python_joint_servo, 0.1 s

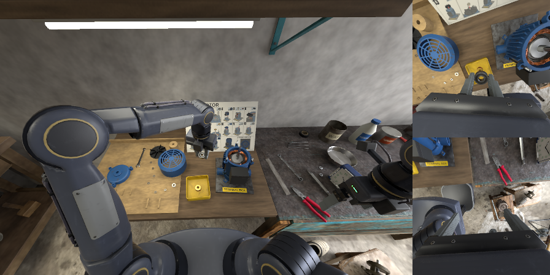R joints -28 -40 -24 114 -36 104 1, 173 -380 1172, 0 0 -100, 0 -100 0, 104. L joints -27 33 10 92 -23 70 26, 425 4 1074, 0 0 -100, -36 -93 0, 31. Torso joints 561. Base. Camera 51 -4 1575, 69 -2 -73, -3 -100 0
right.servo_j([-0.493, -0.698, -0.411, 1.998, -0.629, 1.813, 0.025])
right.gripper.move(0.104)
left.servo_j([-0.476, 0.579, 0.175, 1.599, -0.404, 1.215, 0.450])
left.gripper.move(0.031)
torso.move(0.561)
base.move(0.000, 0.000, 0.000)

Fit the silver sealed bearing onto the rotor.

right.servo_j([-0.493, -0.698, -0.412, 1.998, -0.629, 1.813, 0.024])
left.servo_j([-0.555, 0.660, 0.207, 1.431, -0.398, 1.327, 0.434])
left.gripper.move(0.021)
